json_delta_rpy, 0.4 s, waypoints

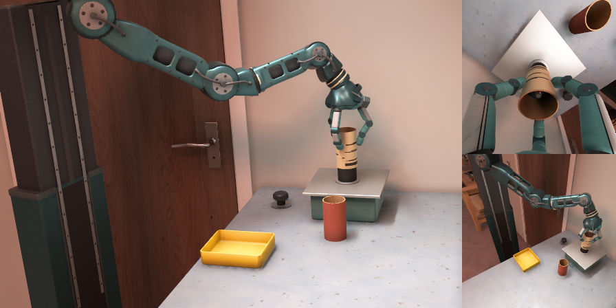R 500 447 1076, 0 -1 -100, -89 -46 1, 49, tips 0 -34 152, 28 16 152, -28 16 152. Base. Camera 1188 -1131 1570, -53 80 -28, 84 53 -8

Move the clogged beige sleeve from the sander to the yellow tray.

{"arm": {"position": {"x": 0.1, "y": 0.7, "z": 93.8}, "rotation": {"roll": 0.2, "pitch": -0.2, "yaw": 0.0}, "grip": 0.23, "thumb": {"thumb_x": 0.0, "thumb_y": 16.0, "thumb_z": -5.8}, "index": {"index_x": -22.6, "index_y": -13.0, "index_z": -10.5}, "middle": {"middle_x": 21.0, "middle_y": -12.5, "middle_z": -9.8}}}
